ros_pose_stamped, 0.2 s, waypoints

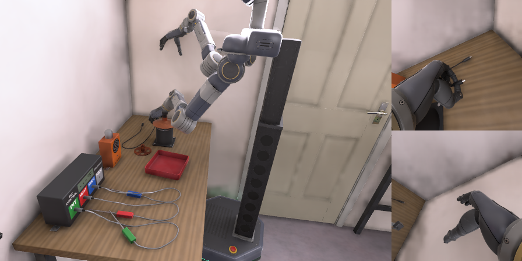R 498 -140 463, 20 -30 -93, 98 12 17, 96, tips 15 -12 123, 21 106 124, 4 106 125, -13 107 122, -28 104 102. L 526 -15 41, 8 -18 -98, -92 -39 0, 0, tips 18 -35 105, 19 -56 107, 7 -43 68, -10 -40 61, -21 -40 55. Base. Camera -54 1082 629, 26 -86 -45, -94 -32 7
right_pose: {position: {x: 0.4979, y: -0.1402, z: 0.4625}, orientation: {x: 0.660, y: 0.729, z: -0.044, w: 0.177}}
right_gripper: {position: 0.0960}
right_thumb: {thumb_x: 0.0149, thumb_y: -0.0120, thumb_z: 0.1231}
right_index: {index_x: 0.0211, index_y: 0.1057, index_z: 0.1242}
right_middle: {middle_x: 0.0039, middle_y: 0.1063, middle_z: 0.1253}
right_ring: {ring_x: -0.0125, ring_y: 0.1067, ring_z: 0.1216}
right_little: {little_x: -0.0281, little_y: 0.1044, little_z: 0.1022}
left_pose: {position: {x: 0.5257, y: -0.0155, z: 0.0412}, orientation: {x: 0.829, y: -0.550, z: 0.082, w: 0.054}}
left_gripper: {position: 0.0000}
left_thumb: {thumb_x: 0.0183, thumb_y: -0.0352, thumb_z: 0.1055}
left_index: {index_x: 0.0186, index_y: -0.0562, index_z: 0.1074}
left_middle: {middle_x: 0.0066, middle_y: -0.0432, middle_z: 0.0683}
left_ring: {ring_x: -0.0098, ring_y: -0.0401, ring_z: 0.0607}
left_little: {little_x: -0.0207, little_y: -0.0398, little_z: 0.0547}
base: {forward: 0.0000, left: 0.0000, turn_left: 0.000}

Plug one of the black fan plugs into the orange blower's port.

right_pose: {position: {x: 0.4977, y: -0.1400, z: 0.4626}, orientation: {x: 0.660, y: 0.729, z: -0.044, w: 0.178}}
left_pose: {position: {x: 0.5417, y: 0.0179, z: 0.0660}, orientation: {x: 0.870, y: -0.484, z: 0.085, w: 0.048}}
left_thumb: {thumb_x: 0.0188, thumb_y: -0.0442, thumb_z: 0.1010}
left_index: {index_x: 0.0201, index_y: -0.0472, index_z: 0.1024}
left_middle: {middle_x: 0.0066, middle_y: -0.0432, middle_z: 0.0653}
left_ring: {ring_x: -0.0098, ring_y: -0.0406, ring_z: 0.0581}
left_little: {little_x: -0.0208, little_y: -0.0395, little_z: 0.0534}
base: {forward: 0.0001, left: 0.0000, turn_left: 0.000}
